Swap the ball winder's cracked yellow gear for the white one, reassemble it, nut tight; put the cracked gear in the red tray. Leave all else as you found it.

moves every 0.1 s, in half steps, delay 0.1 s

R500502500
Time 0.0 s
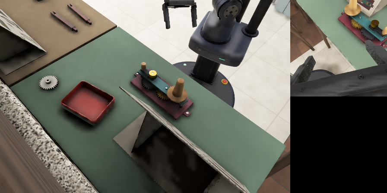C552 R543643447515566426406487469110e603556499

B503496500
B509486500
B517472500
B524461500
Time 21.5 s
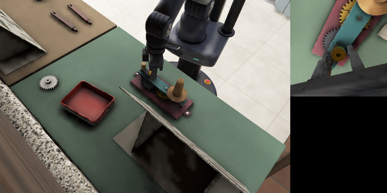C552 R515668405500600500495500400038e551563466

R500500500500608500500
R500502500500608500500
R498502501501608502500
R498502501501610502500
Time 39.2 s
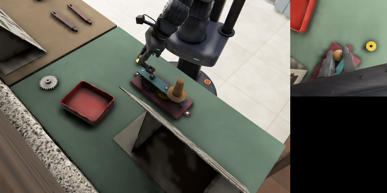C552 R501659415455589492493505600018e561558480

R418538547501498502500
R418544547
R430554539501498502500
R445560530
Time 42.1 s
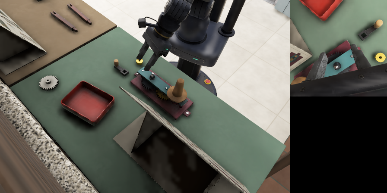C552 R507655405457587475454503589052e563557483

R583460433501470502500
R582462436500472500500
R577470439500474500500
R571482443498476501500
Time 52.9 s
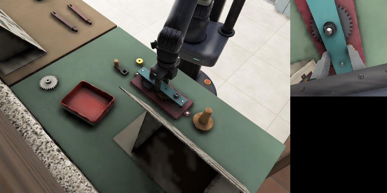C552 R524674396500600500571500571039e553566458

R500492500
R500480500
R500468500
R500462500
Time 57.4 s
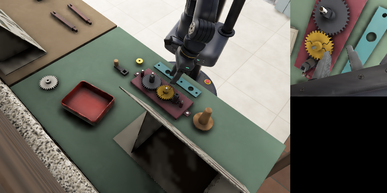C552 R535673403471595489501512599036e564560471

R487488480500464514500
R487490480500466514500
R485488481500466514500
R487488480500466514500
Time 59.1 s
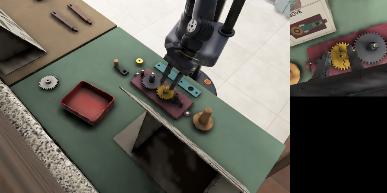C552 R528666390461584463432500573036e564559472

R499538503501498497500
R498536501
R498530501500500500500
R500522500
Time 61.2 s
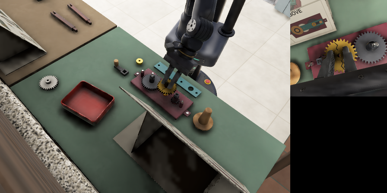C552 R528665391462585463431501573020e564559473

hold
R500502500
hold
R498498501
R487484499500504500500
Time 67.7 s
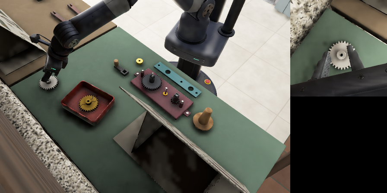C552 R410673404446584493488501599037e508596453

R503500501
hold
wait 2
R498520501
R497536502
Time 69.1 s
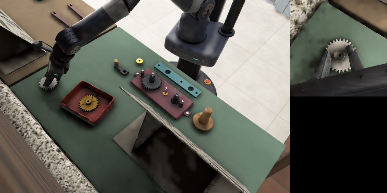C552 R410681404446584493488501599032e506599452

hold
hold
hold
R500498500
R500486500
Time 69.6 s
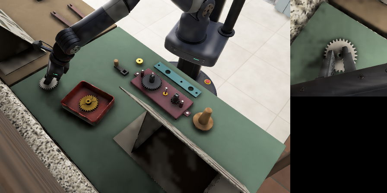C552 R410681404446584493488501599019e506599452

R501472502
R501468502
R500474500
R500486500
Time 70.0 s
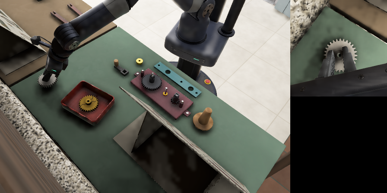C552 R410675404446584493488501599019e507597453

hold
R503500501
hold
R504498500
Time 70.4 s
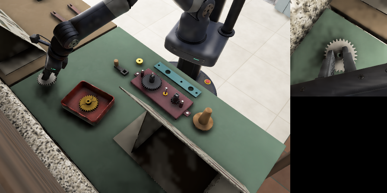C552 R410674404446584493488501599019e507596453

R518492498500498500500
R538482497500494500500
R567478493500490500500
R589478491500486500500
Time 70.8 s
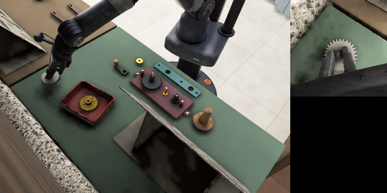C552 R416671403446584492485501599019e510593454

R602482490500484500500
R607486489501486497500
R607488489501486497500
R608486488500484500500
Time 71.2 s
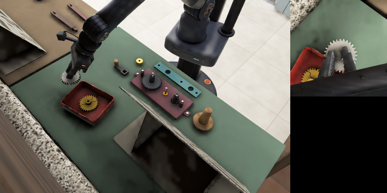C552 R438667400447584486475501597019e523579457

R608486488500484500500
R608488488499484498500
R607488489499484498500
R607488489502484499500
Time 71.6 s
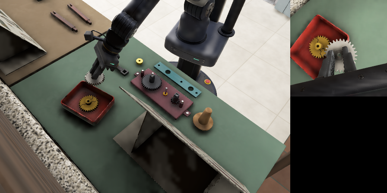C552 R461664398449584479463501593019e537569462

R608486488502486499500
R608486488499486498500
R606488487499484498500
R606488487500484500500
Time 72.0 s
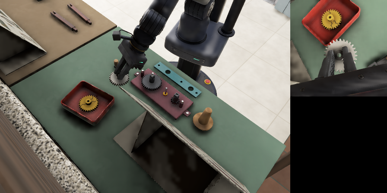C552 R485660396452584474453501588019e550563468

R608488488500484500500
R607488489501484497500
R607492486501484497500
R607500486500484500500
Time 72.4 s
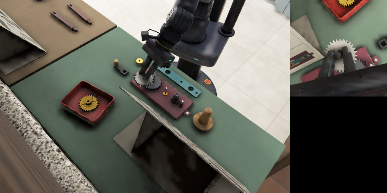C552 R508657393456584468443501582019e560559474

R592518489500486500500
R575534491499488498500
R543540494499492498500
R517536497
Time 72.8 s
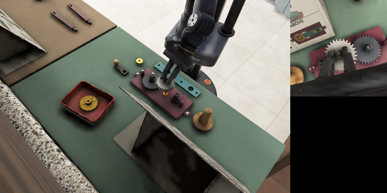C552 R527662391459584464435501576019e565558476

R502524499502498499500
hold
hold
hold
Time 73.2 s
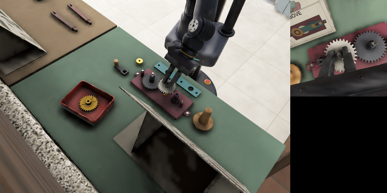C552 R528666391460584464434501575019e565559473

hold
hold
R498502501
hold
hold
R500502500
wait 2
R500504500
R500506500
R501508502
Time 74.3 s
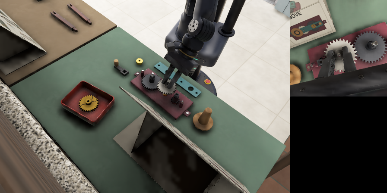C552 R528666390460584464434501575019e564559472

R499512503
R498514501
R500514500
R500512500
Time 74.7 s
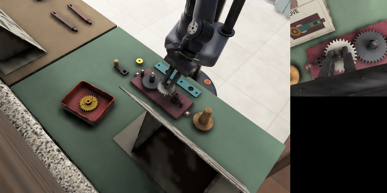C552 R528668391460584464434501575019e564560471

R500512500
R500512500
R500514500
R500514500
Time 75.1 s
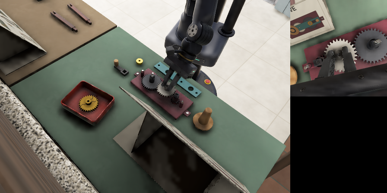C552 R528670391460584464434500575019e564560469

R500514500
R500512500
R500512500
R500512500
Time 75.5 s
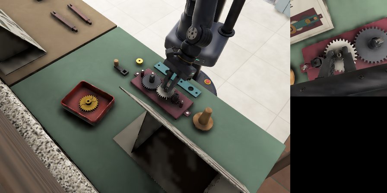C552 R528673391460584464434501575019e563561467

R500514500
R500514500
R500512500
hold
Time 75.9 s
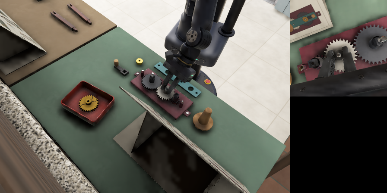C552 R528676391460584464434500575019e563562465

hold
R500502500
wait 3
R500502500500500500515
hold
hold
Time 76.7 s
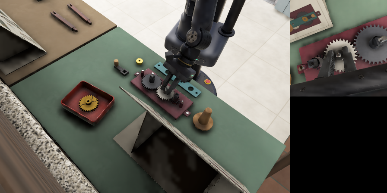C552 R528676391460584464434500575023e563562465

hold
hold
R499492503499502498500
R499480503498506497500
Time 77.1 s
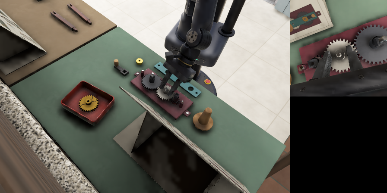C552 R528676391460584464434501575034e563562465

R502480506498516494500
R506488513501526490521
R509494518500530486500
R511498521499534484500
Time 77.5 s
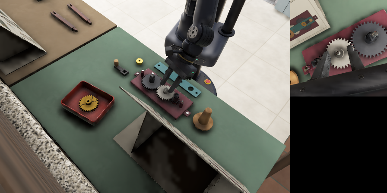C552 R529672392460586469445505584042e564561468

R511500521500536486500
R512502523500534486500
R512504523500534486500
R512506523500534486500
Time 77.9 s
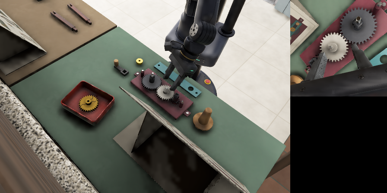C552 R531671397463591479470510595055e564560470

R513506520500534486500
R512504523499534484500
R512504523499534484500
R514506522500534486500
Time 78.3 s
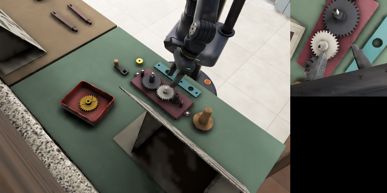C552 R534672402470594487496512599055e564560470

R515506519500534486500
R513506520499534487500
R513506520499534487500
R513506520499532484500
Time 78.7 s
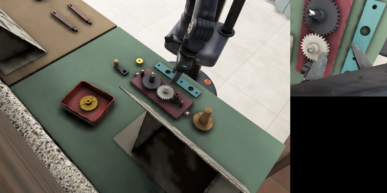C552 R537673406477597494523512597055e564560471

R514506522499534484500
R516508521500534486500
R515510519500534486500
R512510519500534486500
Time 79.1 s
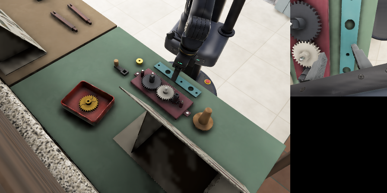C552 R540674411487599498548508587055e564559473

R512510516500530486500
R510512512499528487500
R505512508501522490500
R503510505500514493500
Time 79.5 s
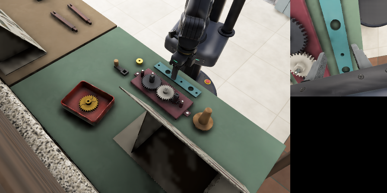C552 R543676414497600499567502574055e562559473

R503508501500508496500
hold
hold
hold
R500520500
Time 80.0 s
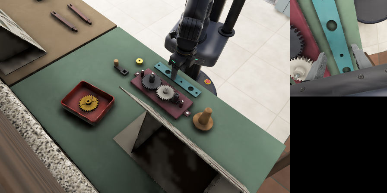C552 R543677414500600500571500571055e562560472

R500538500
R500542500
R500532500
R500518500
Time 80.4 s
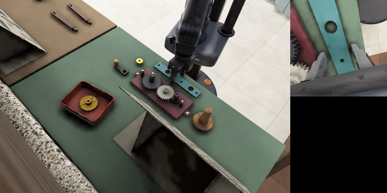C552 R543684414500600500571500571055e560561467

hold
hold
R499502503500500500460
R499502503500500500460
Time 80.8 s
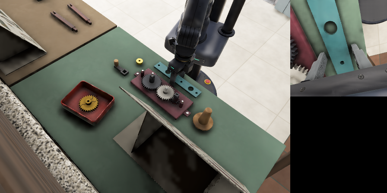C552 R543685414500600500571500571055e560562466

R500502500500500500460
R500502500500500500460
R500502500500500500490
R500502500500500500490
R500498500500500500490
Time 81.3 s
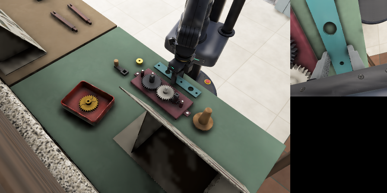C552 R543685414500600500571500571039e560562466

R500486500
R500472500
R498468501
R499474503
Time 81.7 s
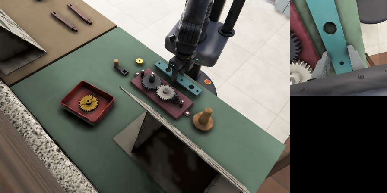C552 R543681414500600500571500571039e561561468

R501486502
R500496500
hold
hold
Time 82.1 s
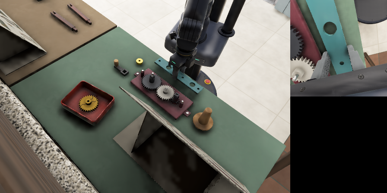C552 R543678414500600500571500571039e561560471

R499480498
R493456493
R476438477
R457436459
R440452443
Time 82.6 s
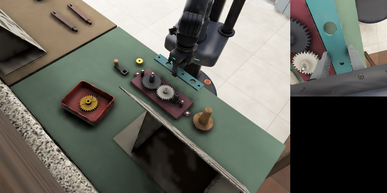C552 R541670412500600499571500571039e562559475

R430476435
R438500440
R456516457
R475526476
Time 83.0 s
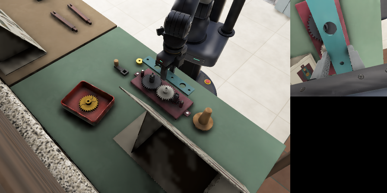C552 R528663399500600500570500571039e556562466

R491530494
R501520502
R501508502
hold
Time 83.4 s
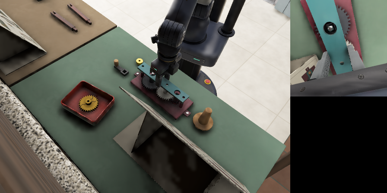C552 R524668396500600500571500571039e554564461

hold
R500502500
R500504500
R500508500
R501510502
R501512502
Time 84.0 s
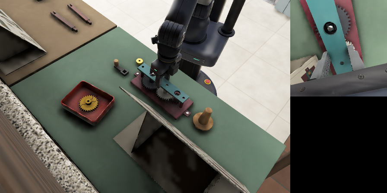C552 R524669396500600500571500571039e554565461

R500512500
R500512500
R501512502
R501514502
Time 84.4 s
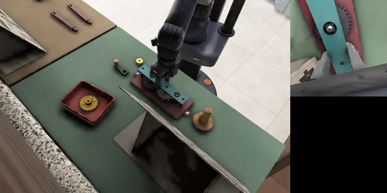C552 R525671396500600500571500571039e553565460

R500514500
R500512500
R500512500
R500510500
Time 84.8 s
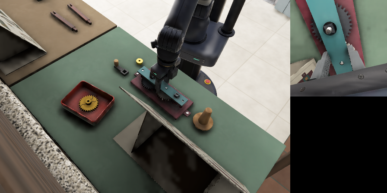C552 R525674396500600500571500571039e553566459

hold
hold
R500502500
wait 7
R500502500500500500514
hold
hold
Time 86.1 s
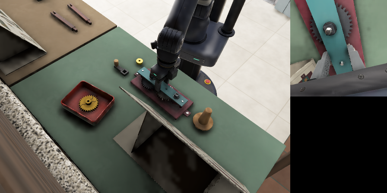C552 R525674396500600500571500571039e553566458

hold
R501498502
R500490500498496501500
R503480498498488504500
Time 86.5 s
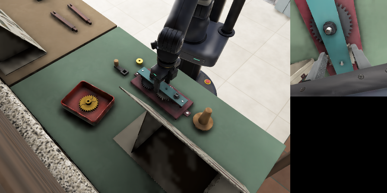C552 R525674396500600500571500571053e553566458

R511480491498478508500
R516484485499472510500
R520486480498468511500
R522486479499464513500
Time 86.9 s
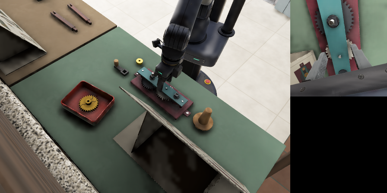C552 R527670394495600498559505580053e555565460

R524488478499464513500
R523490476499464513500
R523490476499464513500
R524490475498466511500
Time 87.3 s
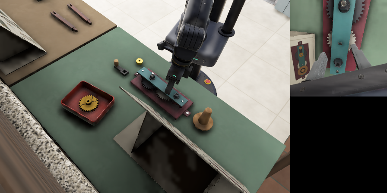C552 R532667388486599494535510593053e559564461

R526490477498464511500
R524490478499464513500
R524490475499464513500
R524492475498466511500
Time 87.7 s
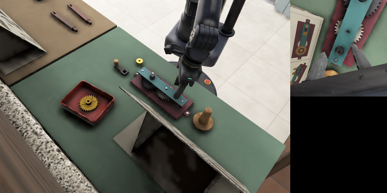C552 R537664383479597489508513599053e563563461

R526492477498466511500
R526492477498464511500
R526490474499464513500
R526490474497464514500
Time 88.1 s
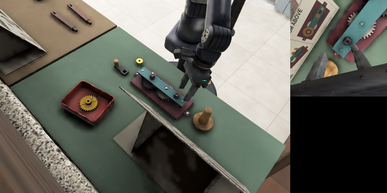C552 R543662378475595481480514597053e566563461

R527492476496466512500
R527492476498464511500
R526492474499464513500
R526492474499464513500
